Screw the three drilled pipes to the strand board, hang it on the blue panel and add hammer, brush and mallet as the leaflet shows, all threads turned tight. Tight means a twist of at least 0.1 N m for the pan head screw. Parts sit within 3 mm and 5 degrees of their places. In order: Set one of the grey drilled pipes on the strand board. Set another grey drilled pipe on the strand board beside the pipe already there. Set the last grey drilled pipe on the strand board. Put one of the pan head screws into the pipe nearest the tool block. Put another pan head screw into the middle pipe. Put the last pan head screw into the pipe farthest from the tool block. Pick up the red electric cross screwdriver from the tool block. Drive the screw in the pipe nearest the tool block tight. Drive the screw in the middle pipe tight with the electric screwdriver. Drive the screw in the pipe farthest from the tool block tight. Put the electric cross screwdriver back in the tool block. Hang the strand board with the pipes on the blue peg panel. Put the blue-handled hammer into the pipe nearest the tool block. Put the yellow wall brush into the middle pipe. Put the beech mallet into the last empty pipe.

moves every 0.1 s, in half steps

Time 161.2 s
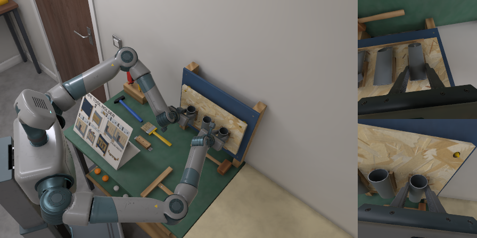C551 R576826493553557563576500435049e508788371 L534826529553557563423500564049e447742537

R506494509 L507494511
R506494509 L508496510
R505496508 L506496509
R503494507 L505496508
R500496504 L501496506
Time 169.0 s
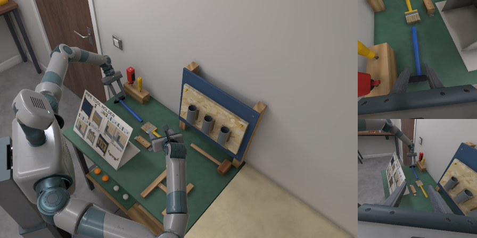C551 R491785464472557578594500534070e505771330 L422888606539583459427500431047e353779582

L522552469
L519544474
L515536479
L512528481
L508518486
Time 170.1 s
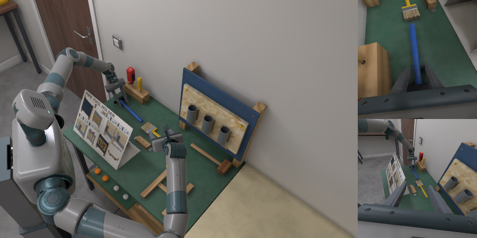C551 R491785464472557578594500534070e505771330 L426898601538583459427499432032e359784582

L499496497500500500468
hold
L499498497
hold
L499488497
L499468497
L504440493502502497500
L511412486505508491500e460450504
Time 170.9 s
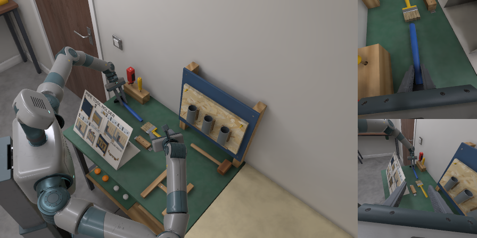C551 R491785465472557577594500534070e505771330 L426895601538583459427499432022e357782582

L525400471509520482500e451452500
L543404449516532470500e449462499
L560416434521544462500e462476497
L571424424526550455500
L575428421527554453500
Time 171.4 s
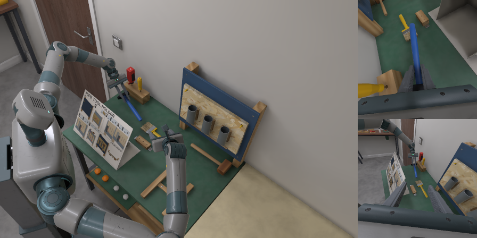C551 R491785464472557578594500534070e505771330 L435878593544580459416521450022e347774582

L574430419527554453500
L572428418527554453500
L571428415528554451500
L567430414528552451500
L565432411525552452500
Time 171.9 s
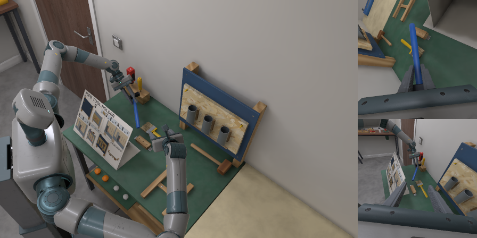C551 R491785464472557577594500534070e505771330 L449866577553573456416554490022e344773582

R498498496 L561432409527552453500
L560432408527554453500
L555432404527554453500
L551432402527554453500
L549432398527554453500
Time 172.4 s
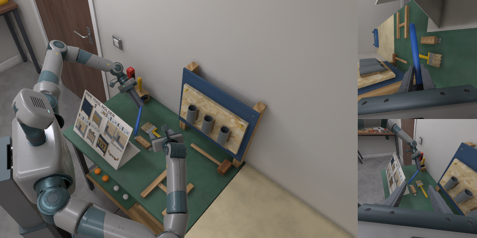C551 R491785464472557577594500534070e505771330 L461853559557564449441575529022e347773582

L547434397527554453500
L544434398527554453500e541496506
L544434398527554453500
L543436397527554453500
L539436395527554453500
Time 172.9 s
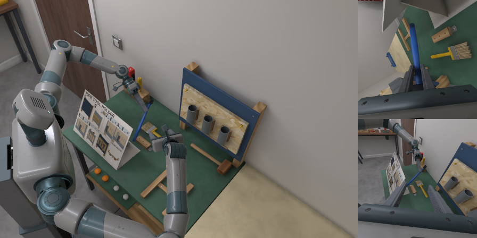C551 R491785464472557577594500534070e505771330 L471842540555557439482579559022e353772583

L536438393527554453500
L531438392527554453500
L530440391527554453500
L526440389527554453500
L523442390527554453500e569496498
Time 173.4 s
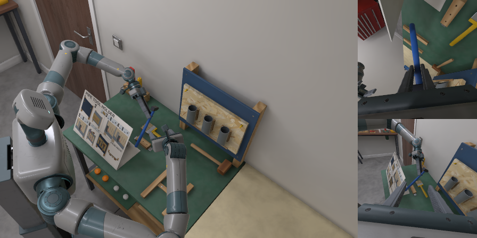C551 R491785464472557577594500534070e505771330 L478830519548553431530564570022e364772583

L522442389527554453500e573496496
L521442391527552453500e580492493
L520444388527554453500e586492490
L519446389527554453500e590488488
L517446388527554453500
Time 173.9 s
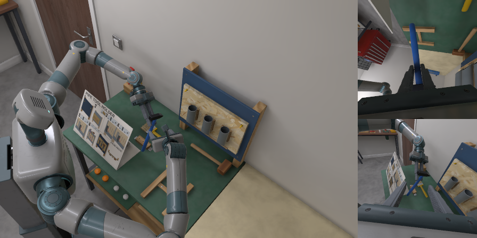C551 R491785464472557577594500534070e505771330 L482820498538554425571535561022e379770582

L518448396525550456500
L515452403521546462500
L512458420518538467500
L508468437514530473500
L506476457509520482500
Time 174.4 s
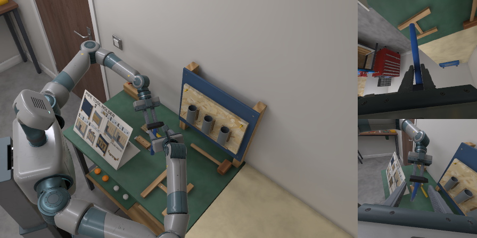C551 R491785464472557578594500534070e505771330 L485812480529557423592505539022e394767578

L501484475505512489500
hold
hold
hold
R494506510500500500540
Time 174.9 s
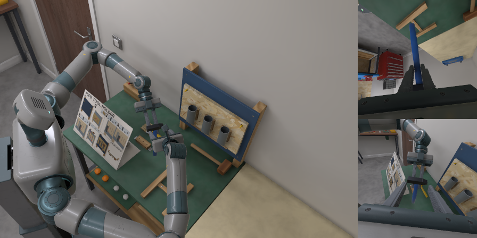C551 R491785464472557578594500534070e505771330 L486810477528557423594500534022e397767578

R488516523
R483528539
R479534548498502499500
R479536553
R478536550e511510547
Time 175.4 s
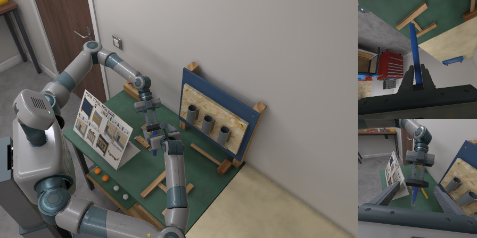C551 R488790471472557577594501534110e507773337 L486811477528557423594500534022e397767578

R481530542e509508543
R484524533e507508535
R487518525e505510526
R490516520e504508524
R493510512 L499496497
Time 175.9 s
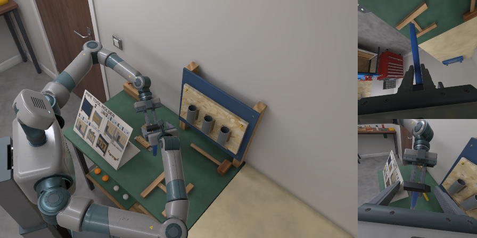C551 R486796479473557577594500533110e508774343 L486810477528557423594500534022e397767578

R494506506
hold
hold
hold
R497498498500500500460
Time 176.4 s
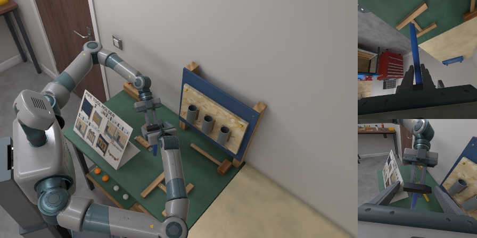C551 R485797480473557577594500533105e508774344 L486811477528557423594500534022e397767578

R497498498500500500460
R498498499500500500460
R497498498500500500490
R497498498500500500490
R497498498500500500490
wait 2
L499498497500500500528
hold
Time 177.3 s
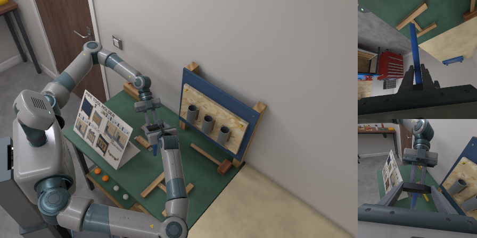C551 R485797480473558577594500533086e508774345 L486810477528557423594500534033e397767578

hold
hold
hold
R498494496
R500488488 L492492505
R506478475 L487482520
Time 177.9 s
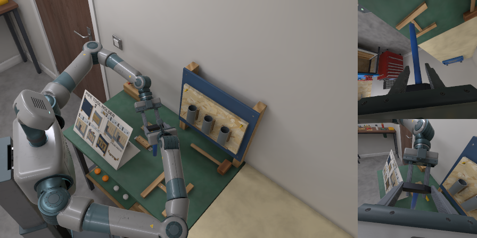C551 R485796480473558577594501533086e508774344 L486810478528557423594500534050e397767578

R521458470503506499500e495498485 L481466542e468486511
R536436480503514499500e497466479 L474454564
R553418505502526501500 L469462584503496502500
R566406541500536500500 L465492603505492503500
R573404571500544500500 L466532608509488505500
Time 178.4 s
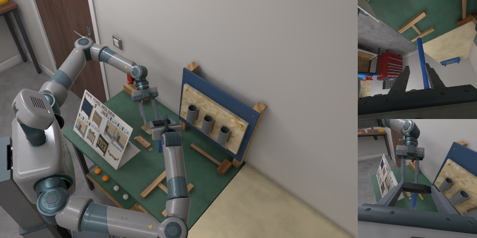C551 R494784480483557580598501520086e508766342 L481805492529558424593501536050e386765581

R577402588501548498500 L471572607510484506500
R579404593501552498500 L476600600512480507500
R580402592501552498500 L476614591513480510500
R579402589503552499500 L479618588515478509500
R578404591503552499500e482412609 L480618586515478509500
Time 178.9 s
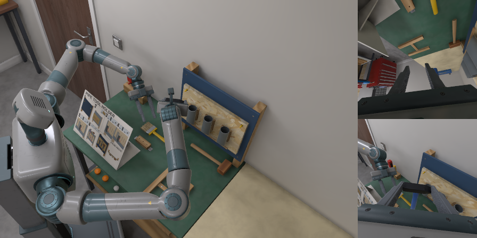C551 R510766499511558581599500486086e508748359 L477825512535565433588502548050e373770583

R580410592503552499500 L479618588515478509500e468520502
R580412594501552498500 L479620588514480508500e473516502
R581418597501552498500 L477618590514480508500
R580426599501552498500 L477620590514478508500
R578442598502552497500 L477616590515478509500
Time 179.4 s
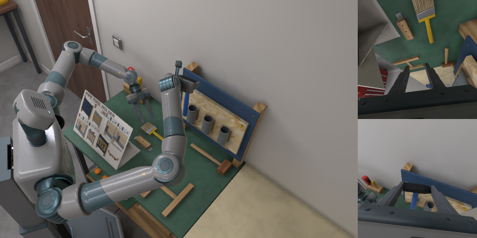C551 R527750518538558572589500454086e502733384 L473849530540573444580503560050e366773583

R570462593502546497500 L479618588515478509500
R554488576502538497500 L479616588515478509500
R538512549501526498500 L477618587514478508500
R521520527 L479610583514480508500
R510516506 L480600575512482507500
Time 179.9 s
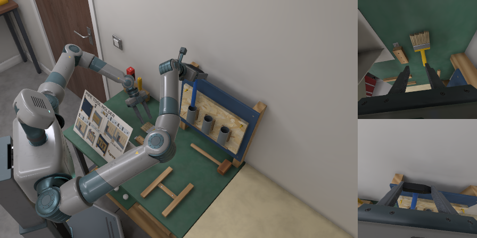C551 R536750531552558563577500436086e494729405 L469872548542580457570502571050e364779583

L484582563512484507500
L486564550509488505500e518514497
L491544534508492503500
L493524519
hold
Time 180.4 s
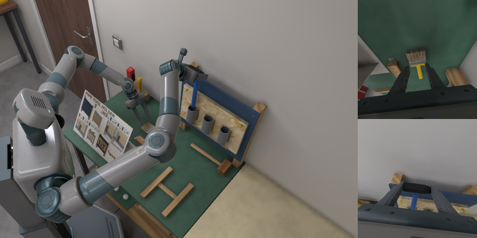C551 R536751531553557563577500436086e494730405 L467883556542583463565500576050e366781582

L497500501502498501500
hold
R496496495503502499500
hold
hold
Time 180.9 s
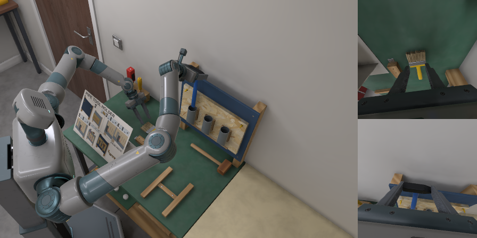C551 R536751532553557563576500435086e494730405 L467883557542583464565500576050e366781582

R498496496500500500500
hold
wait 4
R496494495
R497492493
hold
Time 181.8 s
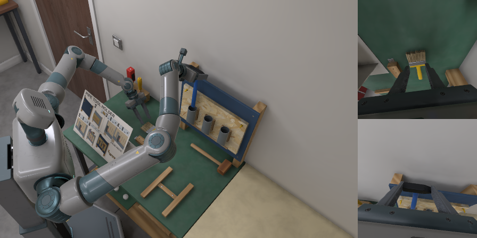C551 R536751532553557563576500435086e494730405 L467883557542583464565500576050e366781582

R497494493
hold
hold
R498516496
R498538496
R498568496
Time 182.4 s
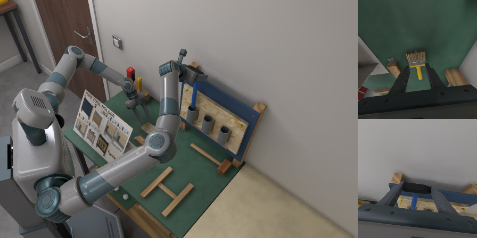C551 R536753531553557563576500435086e494731405 L467883557542583464565500576050e366781582

R499590497
R498608496
R498616496
R496618495e518566502
R496620495e515566502
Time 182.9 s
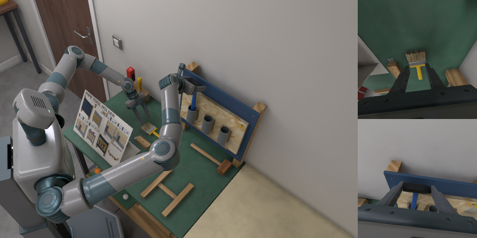C551 R537774532553557563576500435086e499742404 L467884557542583464565500576050e366781582

R496622495e513568506
R496622495
R496620495
R498618496
R498608496
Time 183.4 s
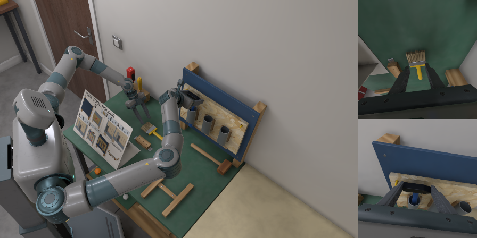C551 R537798532553557563576500435086e501756404 L467883557542583464565500576050e366781582

R497594498e501564510
R497572498e498546511
R498552499
R499530497
hold
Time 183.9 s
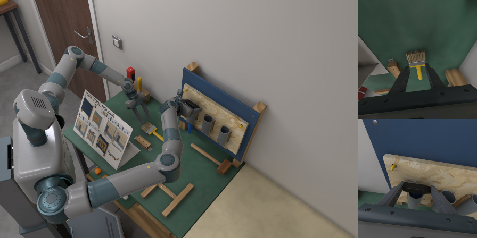C551 R537813532553557563576500435086e502765405 L467884557542583464565500576050e366782582

R498502496
hold
hold
hold
R497496493
R498496492
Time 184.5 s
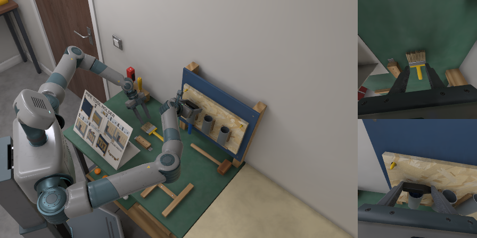C551 R537814532553557563576500435086e502766405 L467883557542583464565500576050e366782582

R498500492
R499502494
R498504496
R498504496
hold
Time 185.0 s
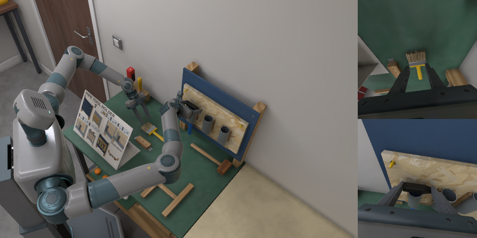C551 R537815532553557563576500435086e502766404 L467883557542583464565500576050e366782582

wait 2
R498500496
L499498497
hold
R498498496
R498496496
R498494496
R498492496
R499492497
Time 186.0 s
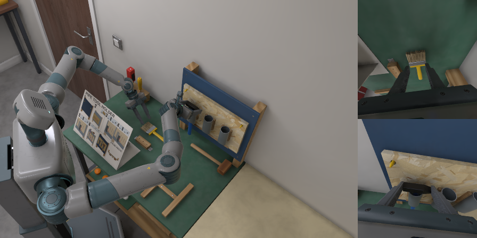C551 R537815531553557563576500435086e502767404 L467884556542583464565500576050e366782582

R500492500
hold
R498496499
R498498496
R498502496
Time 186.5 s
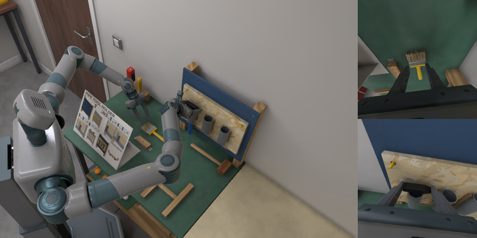C551 R537815532553557563576500435086e502766405 L467884557542583464565500576050e366782582

hold
hold
hold
R498496496500500500500
hold
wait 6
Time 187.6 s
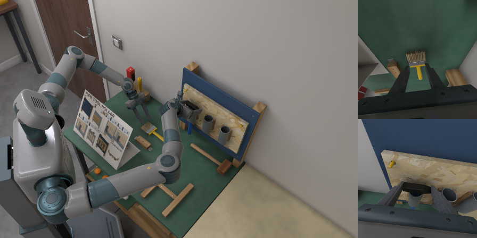C551 R537815532553557563576500435086e502767404 L467884556542583464565500576050e366782582

R498496496500500500515 L499496497500500500540
R498498496 L499496497500500500540
L499496497500500500525
hold
L498498496
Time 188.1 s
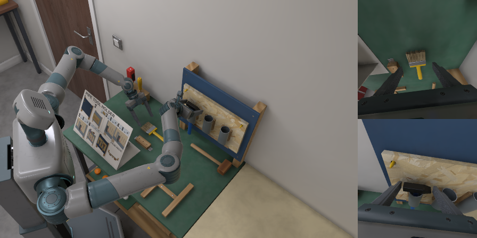C551 R537815532553557563576500435101e502767404 L467883556542583464565500576095e366782582

L503508492
L509522485
R493492489 L521540478499500497500
R485484479 L528552470
R476472459498500499500 L531556470
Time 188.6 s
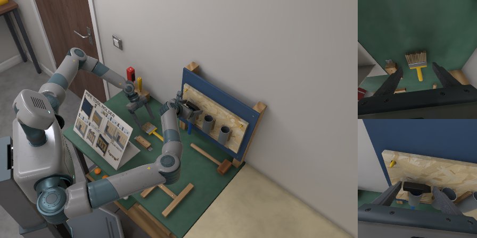C551 R536815531553557563576500435101e502766403 L470889554543583463565500576095e370785582

R466462437497500501500 L527548472
R477468413493500503500 L521538478
R496484389489502507500e524466416 L514532481
R521504374483502508500e523468410 L511522486
R542522368479504511500e520476411
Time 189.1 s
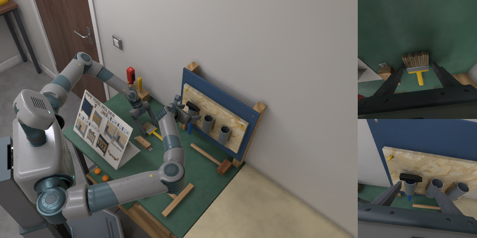C551 R533810515552561560576499435101e506761390 L474897550543583463565500576095e377790580

R552534367477504511500e516480413
R556538368477504511500e513488414
R555540369477502511500e510490419
R556538368477502511500e507492420
R558538369477502511500e505492428
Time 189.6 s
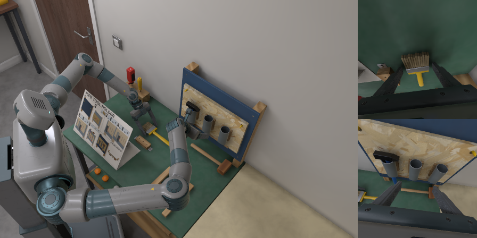C551 R544818490548573548575494434101e509758372 L475898550543583464565500576095e377790580

R558538369478504512500e503494431
R558538369478504512500e501494434
R558538369478504512500
R556538368477504511500
R556536368478504510500
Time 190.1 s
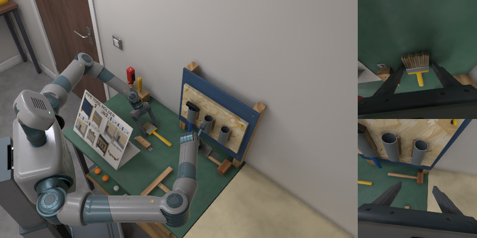C551 R556826464543583536574490434101e509756358 L475898550543583464565500576095e377790580

R556536368478504510500
R555536369478504510500
R555536369477504511500
R554536371477502511500e497506470
R552534377479502511500
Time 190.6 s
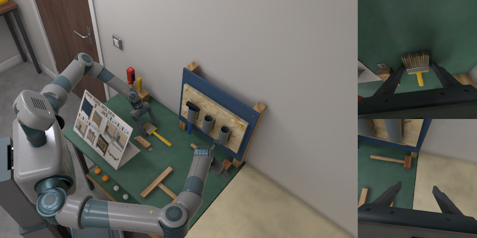C551 R567833439537590521574485434101e508758347 L475898550543583464565500576095e377790580

R547530390482502510500
R538524408486504508500
R529518426487502506500
R519512451
hold
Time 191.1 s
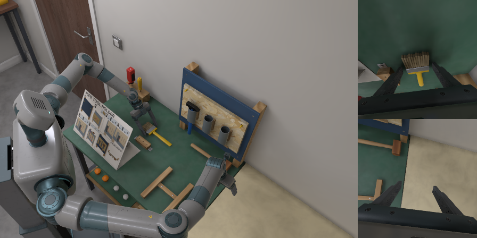C551 R575838422532594512574483435101e508759343 L475898549543583464565500576095e377790580

hold
hold
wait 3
R498498499
R500498500
hold
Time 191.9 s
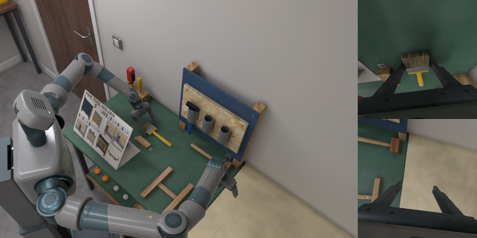C551 R576839421532594511574482435101e508760343 L475898550543583464565500576095e377790580

hold
hold
L498498499500500500460
L498498499500500500460
L498498499500500500460
L499498497500500500490
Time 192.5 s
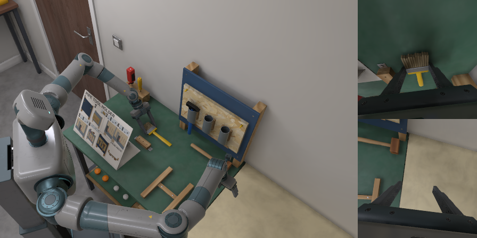C551 R576839421532594511574482435101e508760343 L475898550543582463565500576072e377790580

L499498497500500500490
L499498497502500501490
hold
L499486497
L497466498500500500500
L499438494503502499500
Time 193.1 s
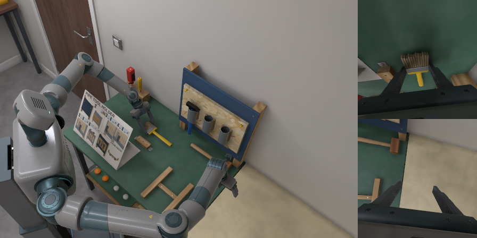C551 R576839421532594511574482435101e508760343 L475896550543583464565500576072e377789580

L500412488506504499500
L505392473513510501500
L510382457524518503500e515430507
L515378441533524504500e531428503
L519378434540528504500e548426499
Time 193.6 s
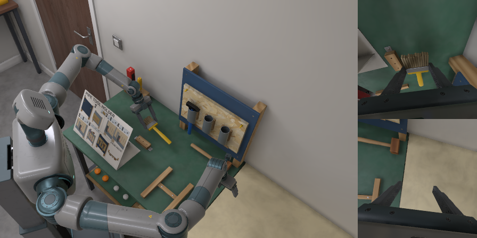C551 R576839421532594511574482435101e508759343 L476875543539587471572491569072e376778582

L520378430542530505500
L520376430543532503500
L520376430543532503500
L520374430543532503500e587426476
R497498498 L524376430545530504500e599420469
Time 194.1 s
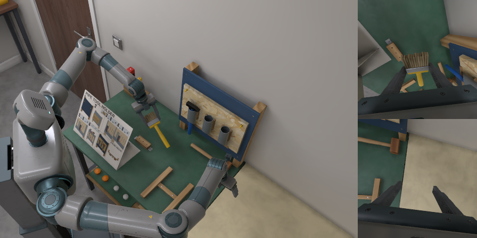C551 R576839421532594511574482435101e508760343 L480851530533594490585475547072e387765580

L529374434545530504500e608410459
L535374437545532504500e613408447
L541374441545532504500e612402437
L549374443543532506500e610400429
L558374449545532504500e607400418
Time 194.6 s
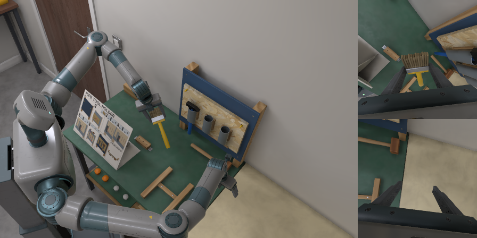C551 R576839421532594511574482435101e508760343 L489827518530595512593468519072e407746571

L564374453545530504500e601402412
L570376456545530504500e593406407
L575378462545530504500e583412403
L580380465543532503500e575418401
L588382472544532501500
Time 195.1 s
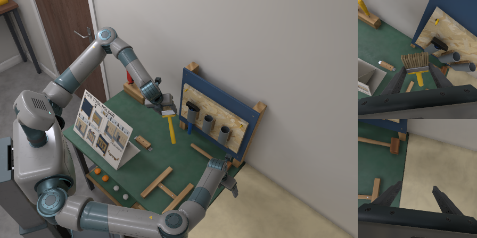C551 R576839421532594511574482435101e508760343 L503804511532589533595470489072e425727553

L595386479544532501500
L603390486546532502500
L610396493546532502500
L616402499546532502500
L621408506546532502500
